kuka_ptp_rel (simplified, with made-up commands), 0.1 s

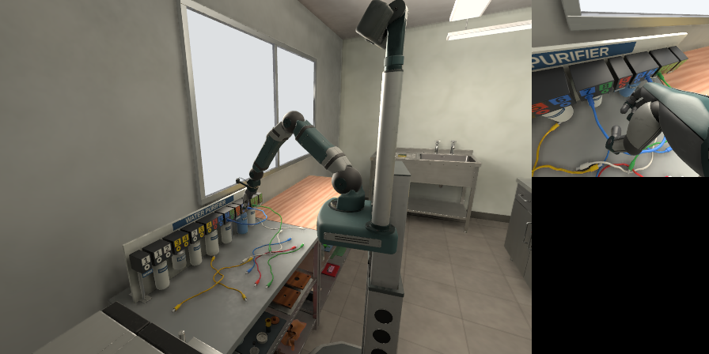R joints 20 42 102 13 51, 615 -165 242, 12 45 -88, 45 -82 -35, 16, tips 17 25 107, 17 69 108, 7 44 74. Torso joints 794. Base. Camera -1 1002 768, 36 -90 -25, -93 -37 -4

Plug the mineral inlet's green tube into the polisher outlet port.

PTP_REL {A1 0.45, A2 -2.33, A3 4.28, A4 -4.11, A5 -6.69}
GRIP(16.6)
